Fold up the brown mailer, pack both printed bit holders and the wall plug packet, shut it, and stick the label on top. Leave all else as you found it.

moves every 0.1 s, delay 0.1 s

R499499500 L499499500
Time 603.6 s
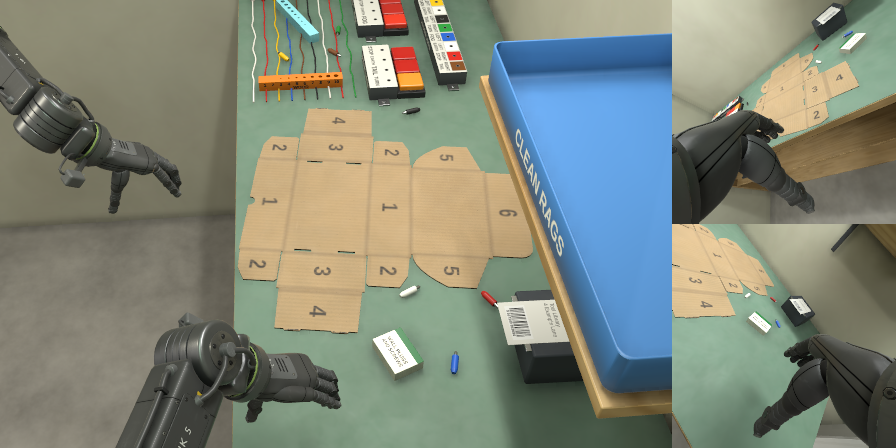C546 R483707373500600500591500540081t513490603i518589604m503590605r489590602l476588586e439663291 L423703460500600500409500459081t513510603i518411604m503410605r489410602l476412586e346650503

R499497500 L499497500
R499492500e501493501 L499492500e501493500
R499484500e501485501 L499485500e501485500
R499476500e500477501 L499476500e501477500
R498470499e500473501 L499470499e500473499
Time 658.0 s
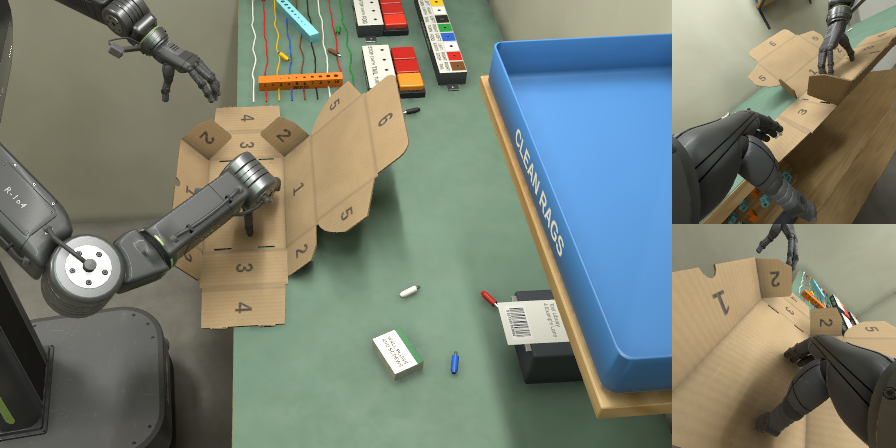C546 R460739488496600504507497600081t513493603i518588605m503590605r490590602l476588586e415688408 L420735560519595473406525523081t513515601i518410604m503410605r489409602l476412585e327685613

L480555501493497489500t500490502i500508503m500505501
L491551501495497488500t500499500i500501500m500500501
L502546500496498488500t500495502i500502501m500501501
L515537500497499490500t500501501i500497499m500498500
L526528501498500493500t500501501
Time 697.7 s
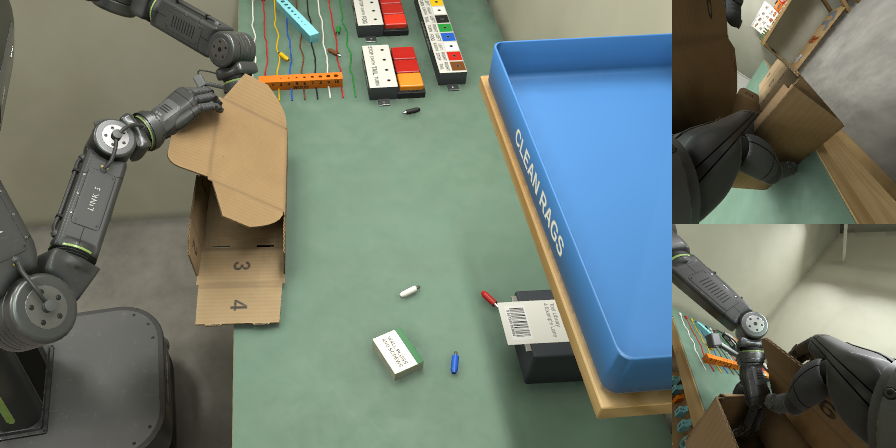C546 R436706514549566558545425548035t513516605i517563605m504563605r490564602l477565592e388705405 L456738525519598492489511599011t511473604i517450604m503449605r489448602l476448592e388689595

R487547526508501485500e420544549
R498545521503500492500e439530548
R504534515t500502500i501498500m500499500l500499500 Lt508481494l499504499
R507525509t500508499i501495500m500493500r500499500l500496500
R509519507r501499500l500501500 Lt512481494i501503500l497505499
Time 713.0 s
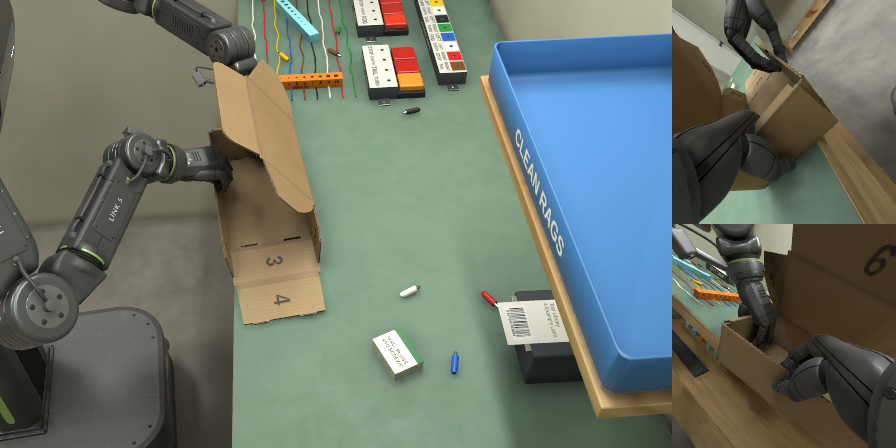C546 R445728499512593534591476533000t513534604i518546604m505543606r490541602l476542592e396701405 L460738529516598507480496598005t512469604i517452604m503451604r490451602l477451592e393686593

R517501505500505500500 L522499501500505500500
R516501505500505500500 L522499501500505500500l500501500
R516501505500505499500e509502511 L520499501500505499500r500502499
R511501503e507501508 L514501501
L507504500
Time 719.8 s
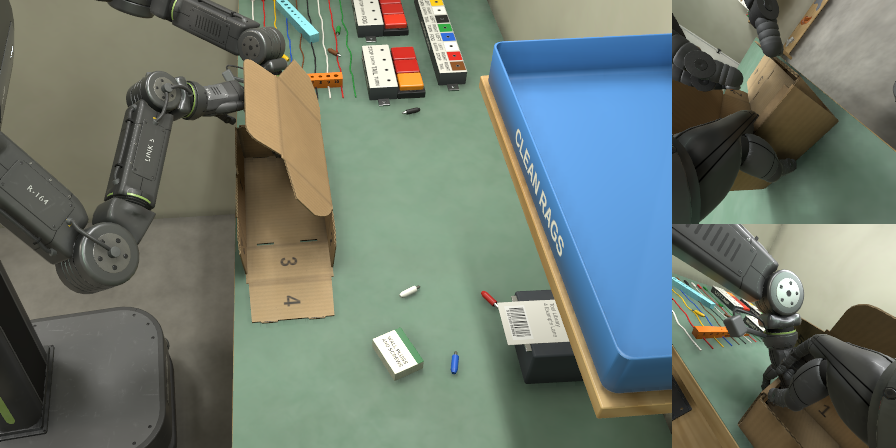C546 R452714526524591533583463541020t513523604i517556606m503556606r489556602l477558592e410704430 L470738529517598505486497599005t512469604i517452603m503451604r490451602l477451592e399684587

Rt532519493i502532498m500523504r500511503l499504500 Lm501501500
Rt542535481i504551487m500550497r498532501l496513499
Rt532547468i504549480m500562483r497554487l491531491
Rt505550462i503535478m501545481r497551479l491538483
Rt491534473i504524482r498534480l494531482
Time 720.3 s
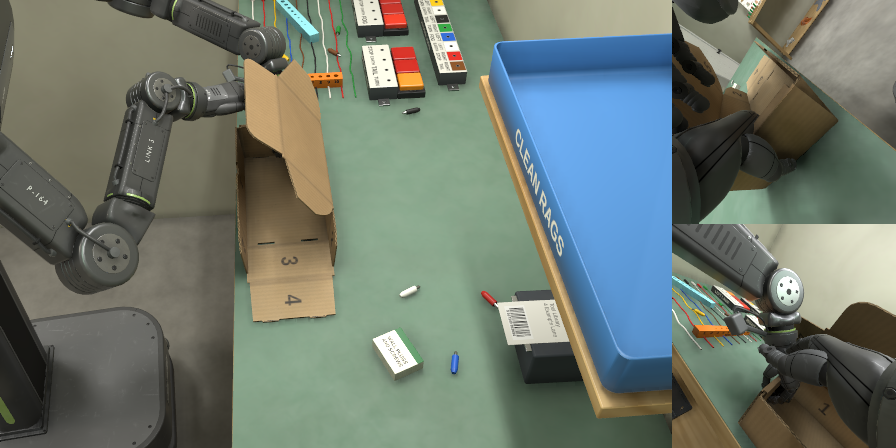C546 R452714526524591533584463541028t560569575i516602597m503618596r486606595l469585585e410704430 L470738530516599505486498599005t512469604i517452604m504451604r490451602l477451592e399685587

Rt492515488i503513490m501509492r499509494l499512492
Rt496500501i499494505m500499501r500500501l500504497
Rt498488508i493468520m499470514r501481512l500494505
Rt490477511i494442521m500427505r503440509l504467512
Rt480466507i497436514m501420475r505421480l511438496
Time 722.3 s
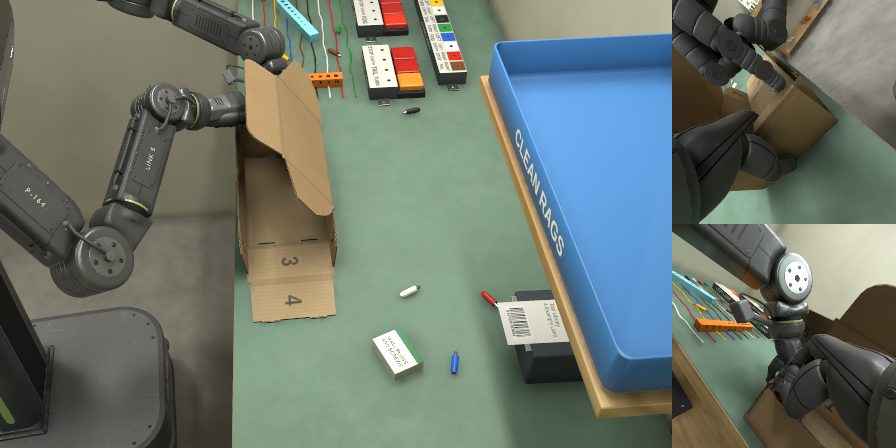C546 R453719527525591534583462541000t518537568i515540604m505537562r491534555l481532551e408706429 L470738530517598506486497599005t512469604i517452603m504451604r490451602l478451592e399684587

R500509500i500501500
R500510500i500502501
R500510500i499502501
hold
hold
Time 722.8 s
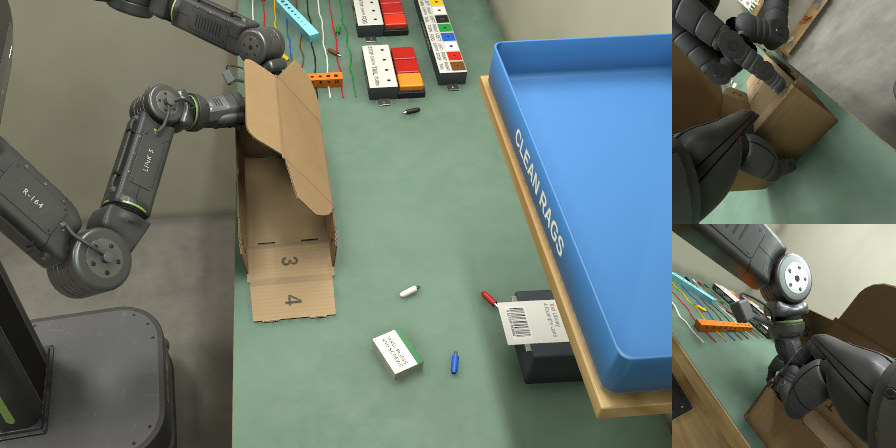C546 R453720526525590534583461541000t518537568i514541605m505537562r491534555l481532551e408706429 L470738530517598506486497599005t512469604i517452603m504451604r490451602l477451592e399685587

Ri500499500
hold
hold
hold
R501510500
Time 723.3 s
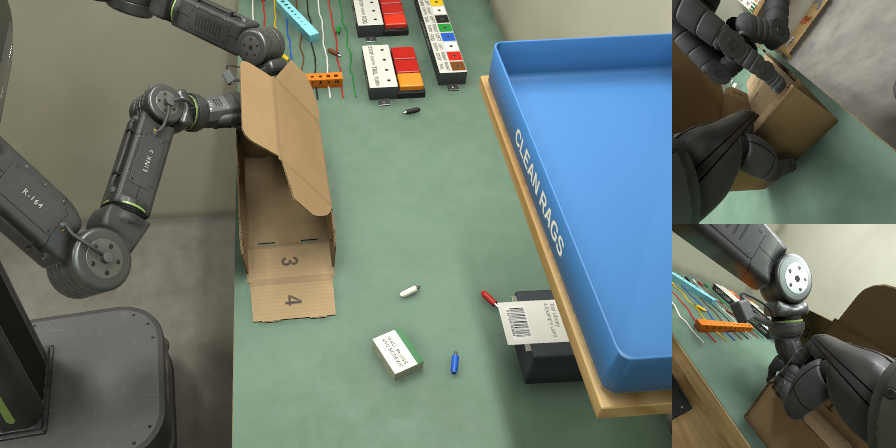C546 R453720526525590534583461541000t518537568i514541605m505537562r491534555l481532551e408706429 L470738530517598506486497599005t512469604i517452603m504451604r490451602l477451592e399685587

Lt503484494i500503500r500503499l500502499
R501506500 L499506501499500500500t504479491i500506498m499503499
R501502500 L499506501497500500500r501504499
R501498500 L499507502496500500500t504478490i500507498m500504499
R501494499 L499507502496499499500i500506498m500503499
R498484492500500499500 L499507502496499499500
R496477483500500497500e503491483 L499507502495499499500
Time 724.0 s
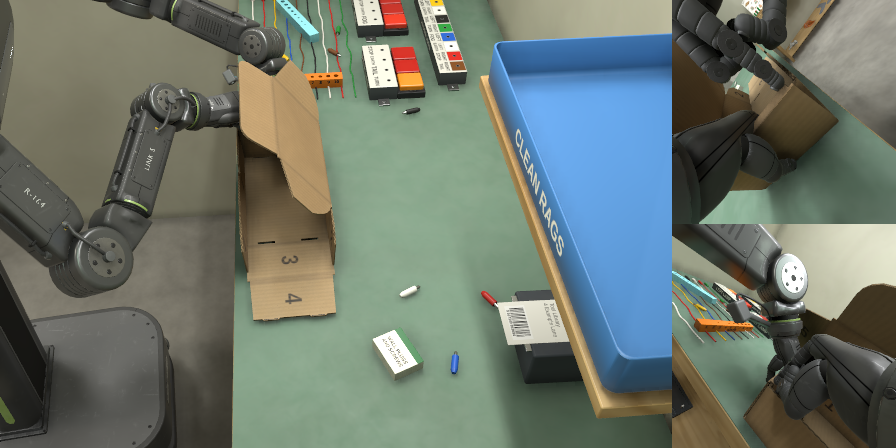C546 R453719526525591534583463541000t518537568i514540605m505537562r491534555l481532551e408705429 L470738530517598501485501599004t512469604i517453603m503452604r490452602l477452592e398686588

R499480469502499490500e494490465
R504488457503499483500e482490451
R508497449504499478500e470492443
R509500446504499475500e462491443
R510502445504498474500
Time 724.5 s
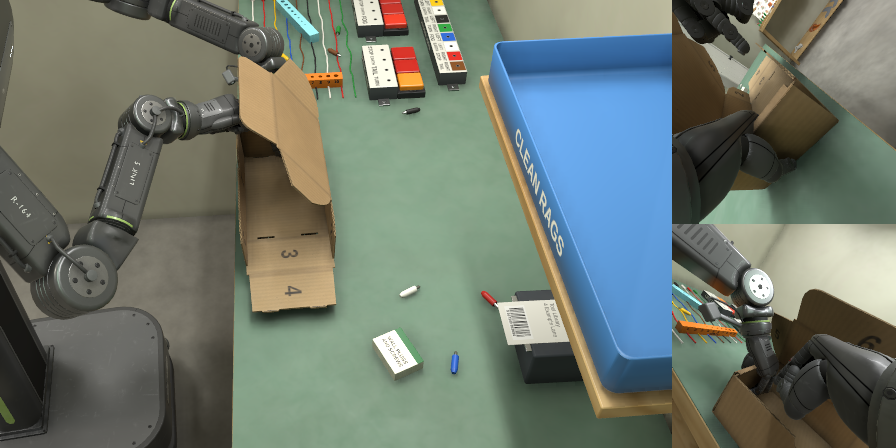C546 R455712511542583537574445540000t518537568i514540605m505537562r491534555l481532551e401701410 L470738530518598498485505599004t512469604i517453603m503452604r490451602l477451592e397686588

R509502449504498475500
R505503464502498482500
R502503481
hold
hold
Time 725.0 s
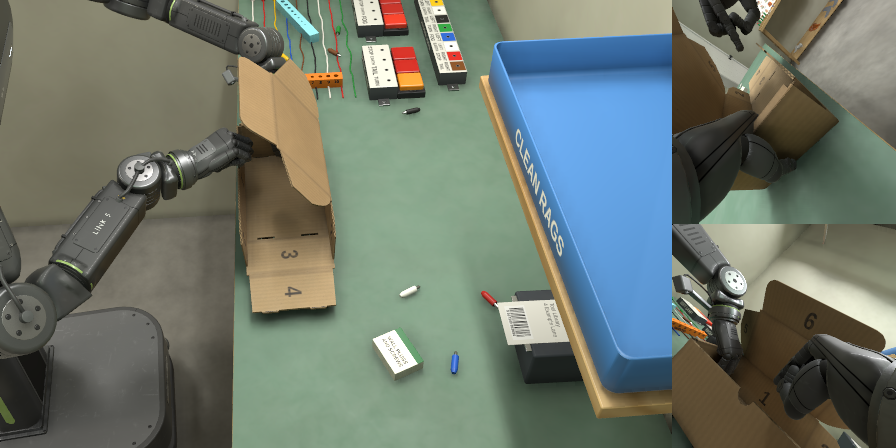C546 R459712495561567542555426538000t518537568i514540605m505537562r491534555l481532551e389699398 L470738530518598498485505599004t512469604i517453603m503452604r490451602l477451592e397686588

hold
hold
Rt505503503i499510503m500500505r500500501
Rt517517507i498539502m499509527r500499513l500499505
Rt525529505i503564491m498545543r497521540l497506523
Rt525537498i505568477m499582525r495564540l488536536
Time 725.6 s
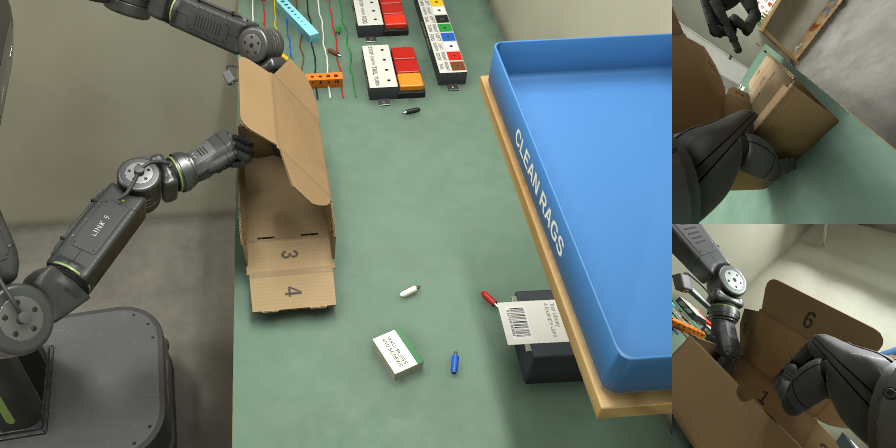C546 R459712495561567542555426538000t527545574i513560608m504538579r492532563l482532553e389699398 L470738530518598498485505599004t512469604i517453603m503452604r490451602l477451592e397686588

Rt515537487i508550472m500583497r494583517l484566519
Rt506525486i507523481r496571488l485561502
Ri504505495m500512492r499528487l496535489
Rt498501500i503496504m500494505r500506495l501512491
Rt497493508i502488511m500457518r501477513l502498501
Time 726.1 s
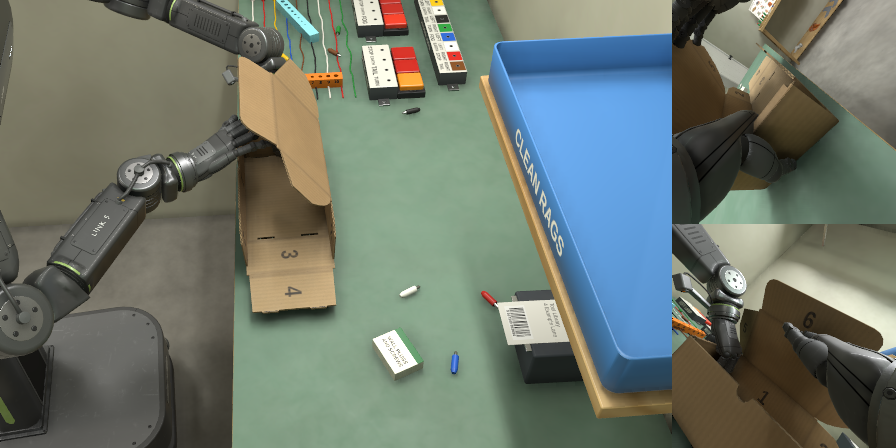C546 R459712495561567542555426538022t549586562i522619584m504624590r485617587l465597578e389699398 L470738530518598498485505599004t512469604i517453603m503452604r490451602l477451592e397686588

Rt492486514i502484512m501420497r504435507l506466511
Rt484483514i502480513m501421463r506417474l513436494
Rt482486509i501487508m500450451r505438453l513439469
Rt487493503i501492504r503477454l514467462
Rt494497501i500494503l506494473
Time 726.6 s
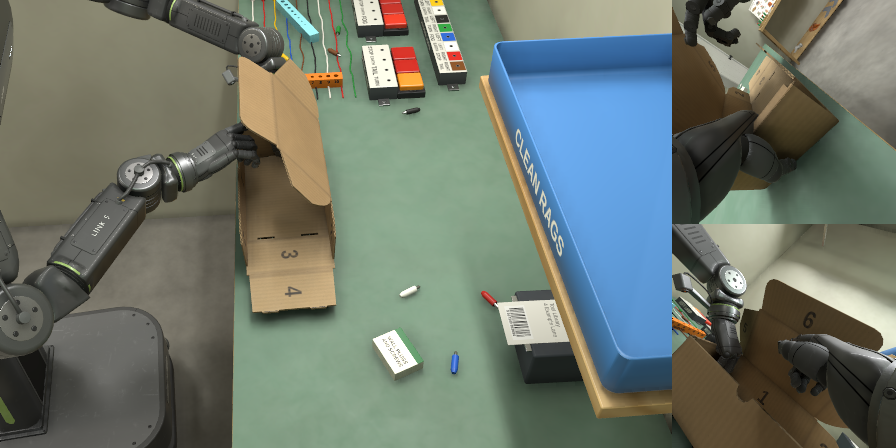C546 R459712495561567542555426538000t531569579i525597600m504534564r491530563l480532564e389699398 L470738530518598498485505599004t512469604i517453603m503452604r490451602l477451592e397686588

Rt498498501m500500494r500501493l501500492
R502500502t500498501m500501496r500500498l500500496 L499508501500500500500
R513501510l500501498 L499508500501500500500
R526500519t500499500 L499508500503500500500
R533491519499500502500m500500499 L499509500504499501500
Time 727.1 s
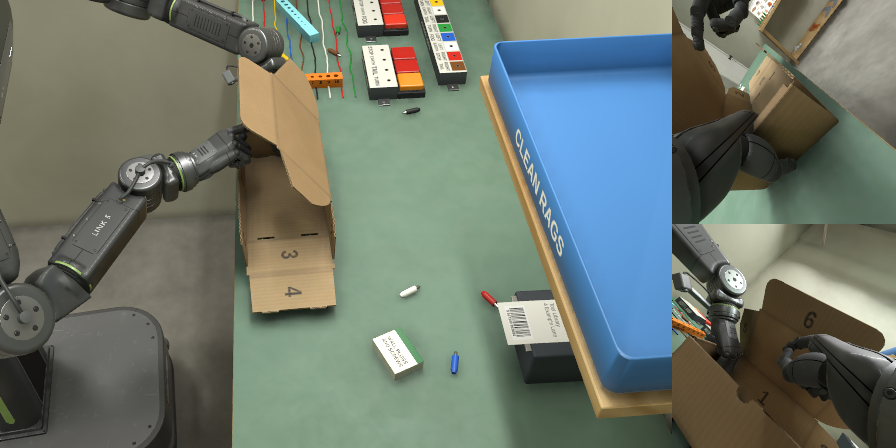C546 R461712496561567542555426538000t528566580i524592602m505534554r492531550l482531547e392701402 L470738530518598498485504599004t512469604i517453603m503452604r490452602l477451592e397686587

R534481513498500504500 L499509500504499501500
R532474506496500506500e544473503 L499509501i500507498m501504498r500503499l500501500
R533473503495500508500
R535475503494500509500i500501499
R537479503494500509500
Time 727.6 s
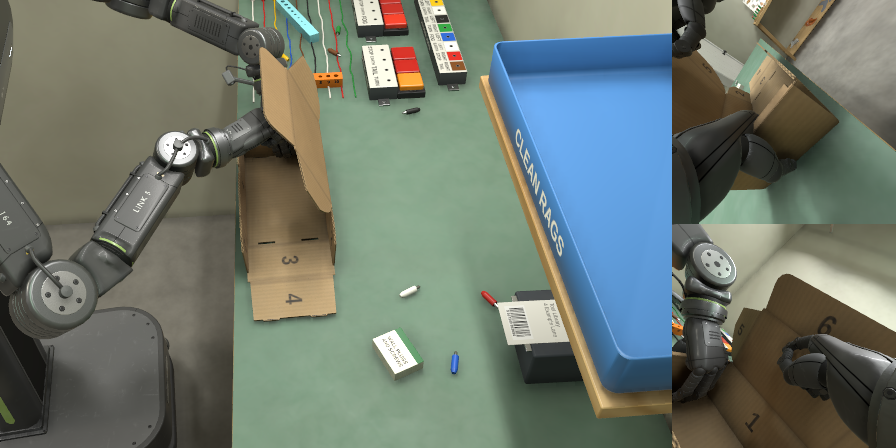C546 R475705501556573539560432541000t528566579i525591603m505534554r492531550l482532546e409692406 L471738530517598502484500599004t512470604i517453603m504452604r490452602l477451592e398685587

R539485503495500508500i499503499
R541492503495500508500i499503499
R541500503496500507500
R541506503496500507500i499502499
R538512503496500507500
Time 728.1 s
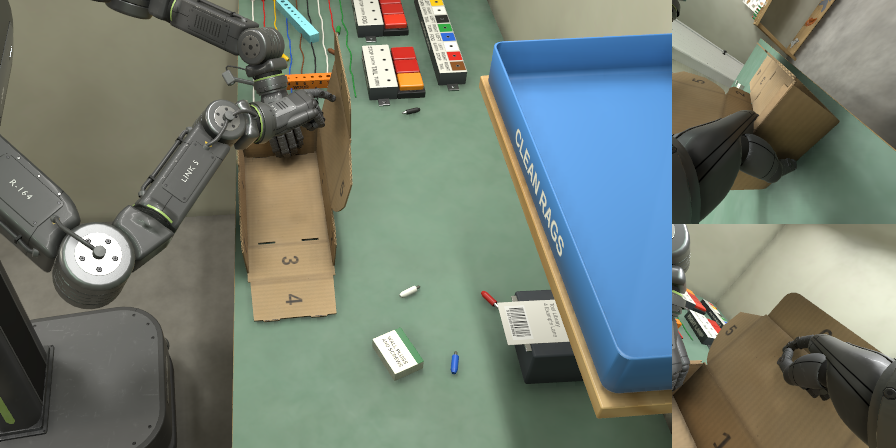C546 R492701503547582533567443547000t528566579i524592602m505534554r492531550l482532546e421682412 L471738530517598502484500599004t512470604i517453603m504452604r490452602l477451592e398685587

R532513503496500506500i500502499e519485518
R514505502498500502500
R493496500500500498500i500501500
R472489498503500495500
R459489497504500493500
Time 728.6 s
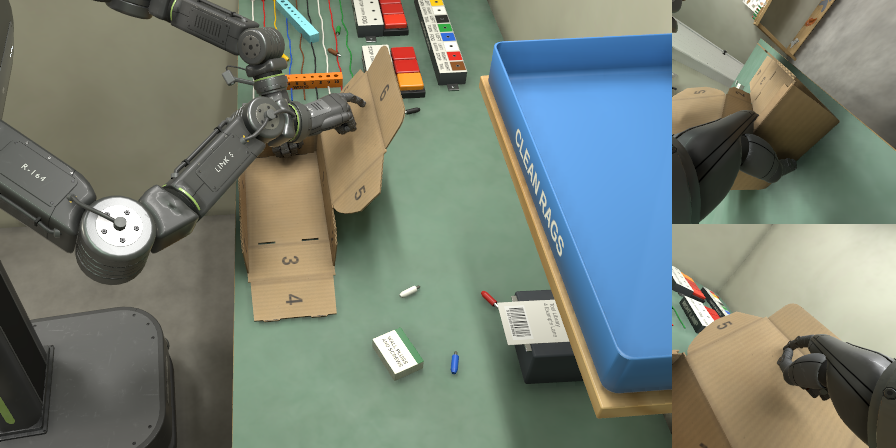C546 R499703503543585530569447549000t528566579i524594601m505534554r492531550l482532546e424680413 L471738530517598502484500599004t512470604i518453603m504452604r490452602l477451592e398685587

R453493497506500492500
R453498497506500492500i500499501
R466501498504500494500e479516487
Ri500499500
Ri500499500
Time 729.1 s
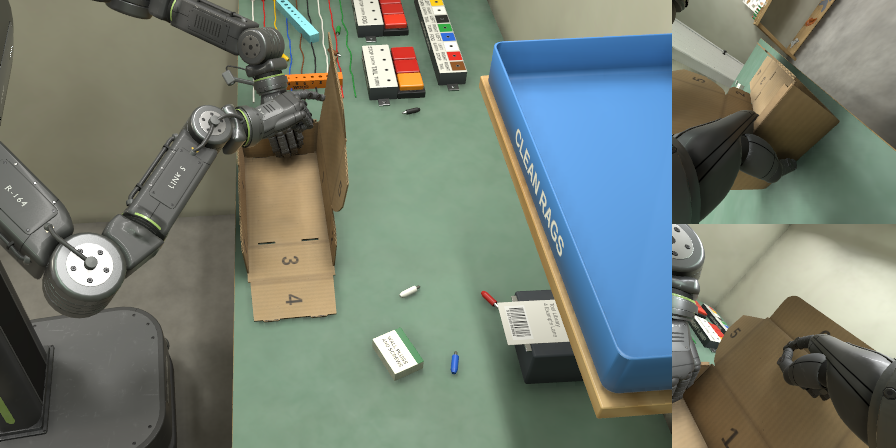C546 R482701502552577536564437544000t528566579i524593602m505534554r492531550l482532546e414687406 L471738530517598502484500599004t512470604i517453603m504452604r490452602l477451592e398685587

hold
hold
R498505486495501508500
R497510472491502515500
R497513461487502521500 L499506501
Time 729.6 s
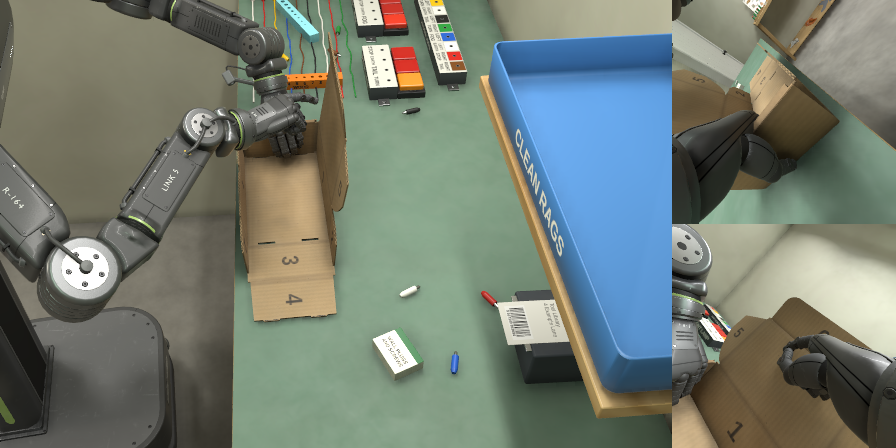C546 R481702498547582532568443546000t528566579i524593602m505534554r492531550l482532546e415684403 L471738530517598502484500599004t512470604i517453603m504452604r490452602l477451592e398685587

R497514458486501522500 L499504501499500500500
R498513457487500520500 L499501501497500500500
R499512456489498517500 L498498501
R500512456491495512500 L493498501497501499500
R501511455493493509500 L488498500499502499500
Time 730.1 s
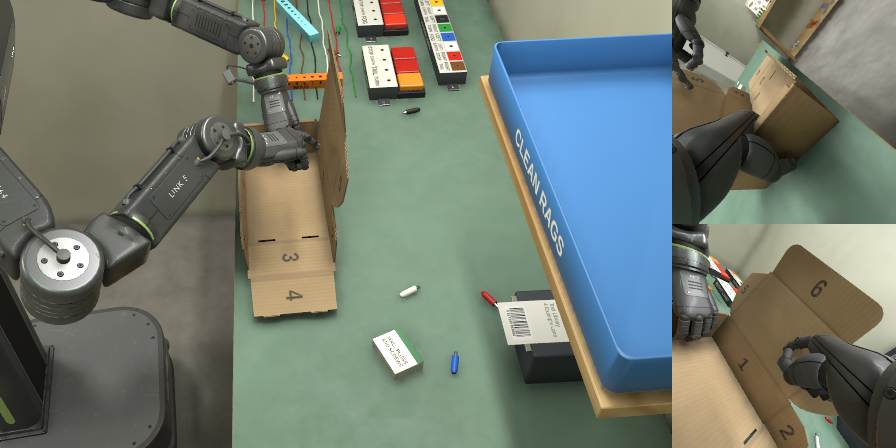C546 R480709479523596516579472555000t528566579i524593602m505534554r492531550l482532546e414670393 L470738530517599500485503599004t513469604i518452604m504452604r490452603l477451592e397686588

R501510454495491507500 L483499499t502479491i499509496r500504498
R501509454496490506500 L481499499500502500500
R501510454497489504500 L481499499499502500500
R501511455498488503500 L482499500499502500500
R498512455500487501500 L483499499499502500500
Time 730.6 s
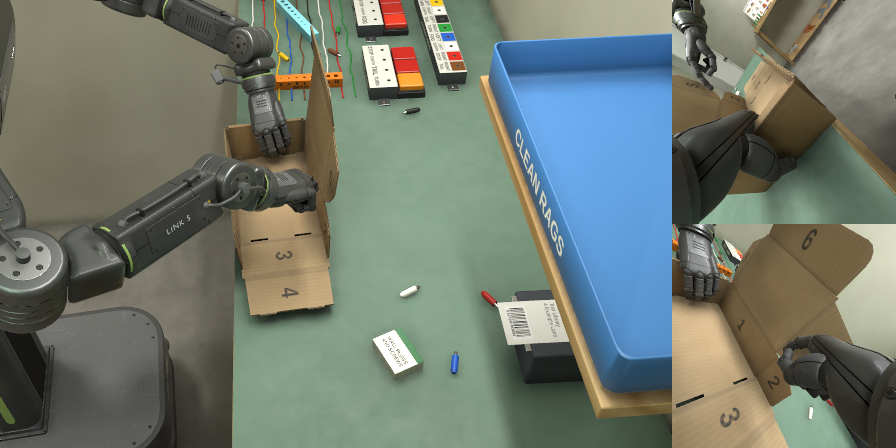C546 R481714459513598513571482568000t528566579i524593602m505534554r492531550l482532546e407662385 L463738529518598499488503599004t513469604i517452604m504452604r490452602l477452592e393687592

R494512455502486499500 L483500499
R491513455503484497500 L482500499500502500500r500502499
R490512457504484496500 L483500500500502500500
R492508470504488496500 L488499500
hold
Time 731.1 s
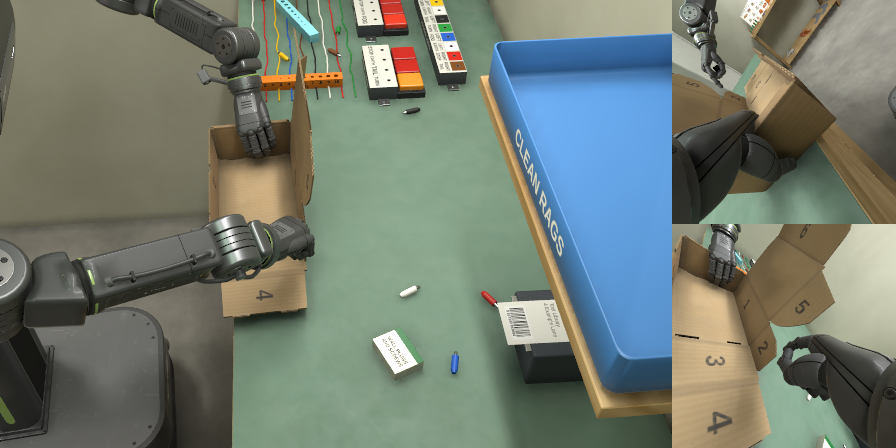C546 R479719440513597520555477580000t528566579i524593602m505534554r492531550l482532546e399661380 L457738528518598499490503599004t512469604i517452604m504452604r489452602l477452592e390687596

R498501497
hold
hold
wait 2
R498499501
R497498502
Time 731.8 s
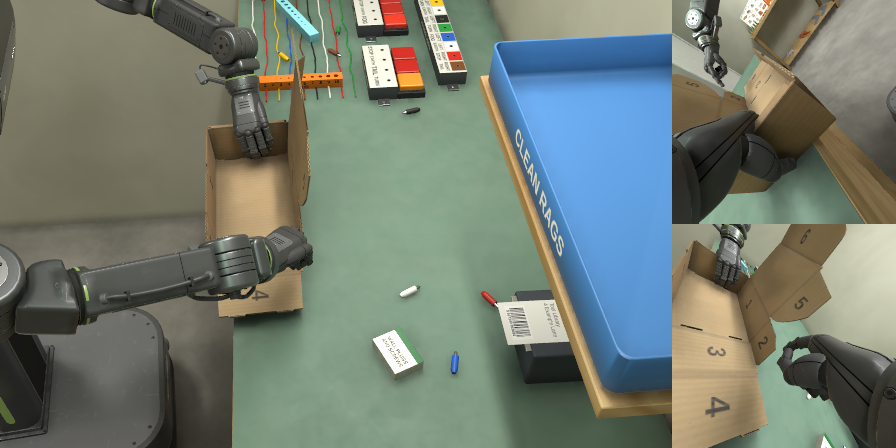C546 R479719439513597521553475581000t528566579i524593602m505534554r492531550l482532546e398661380 L456738528517598499490503599004t513469604i517452604m504452604r489452602l477452592e389687596

hold
R498498501
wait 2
L498500501500501500500
L498500500501502500500
L498500500502503500500
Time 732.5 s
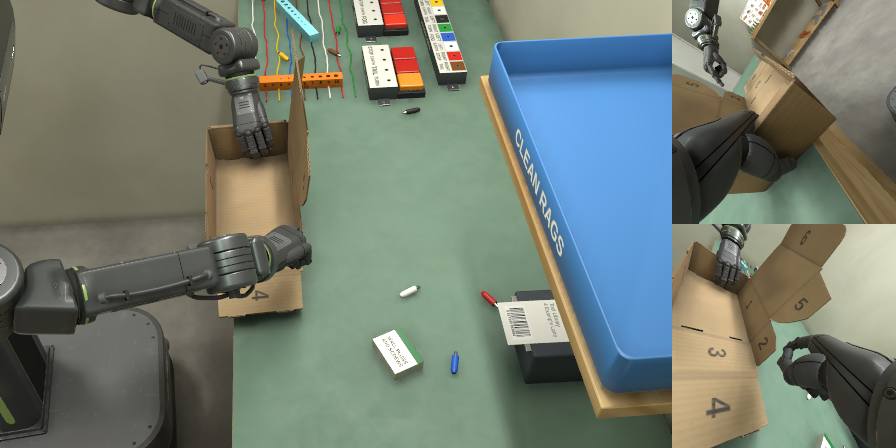C546 R478719440513597521553475581000t528566579i524593602m505534554r492531550l482532546e398660379 L456738528517598499491502600004t513469604i517452604m504452604r489452602l477452592e390687595

L498501500502503500500t501480491i500510496
L498501501502503500500
L498501501502503500500
hold
L499501501
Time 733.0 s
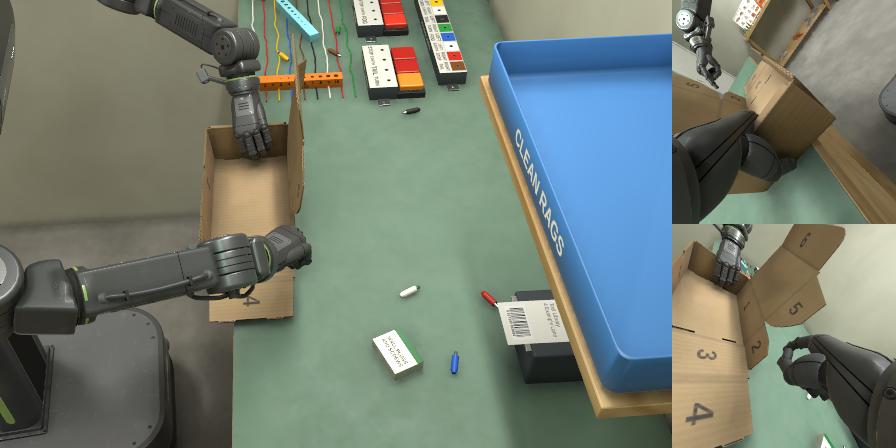C546 R478719440513597521553475581000t528566579i524593602m505534554r492531550l482532546e398661379 L456738528517599502495499600004t512469604i517452604m504452604r489452602l477452592e391687595

hold
hold
L499500501t500484494i500508497m500503498r500501500
L499498501t500495498i500503499m500501499
L499497501t500501500i500499500m500499500r500499500l500499500
L499495501t500501500i500498500m500499500r500499500l500498500
